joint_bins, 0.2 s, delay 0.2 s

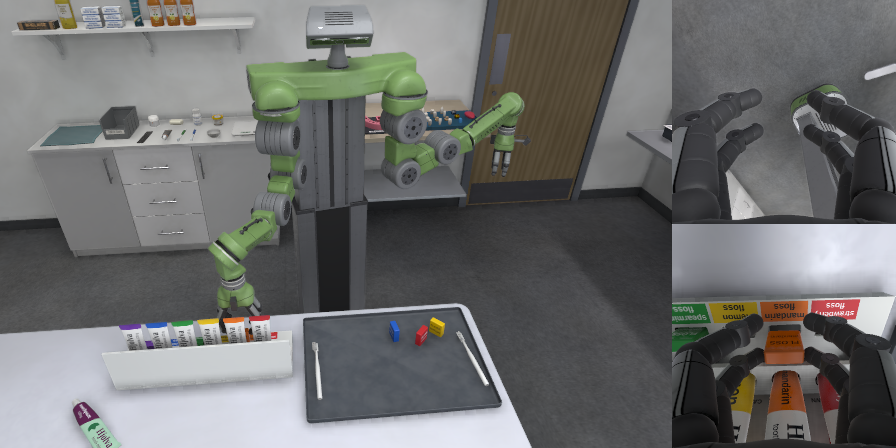R joints 28 -23 89 42 53 -138 -55, 437 -387 81, 1 1 -100, 18 98 1, 35, tips 19 -26 146, 18 25 147, -18 26 147, -18 -27 147. L joints 102 1 93 21 66 -154 113, -15 648 187, 0 0 -100, 86 -51 0, 40, tips 18 28 147, 18 -28 147, -18 -28 146, -18 28 147. Torso joints 777. Base. Camera 1390 -365 1005, -81 21 -55, 26 97 -1

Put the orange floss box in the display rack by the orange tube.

127 121 126 139 123 136 125 72 128 128 128 128 128 128 128 128 128 128 128 128 128 128 128 128 128 128 128 81 128 128 128 128 128 128 128 128 128 128 128 128 128 128 128 128
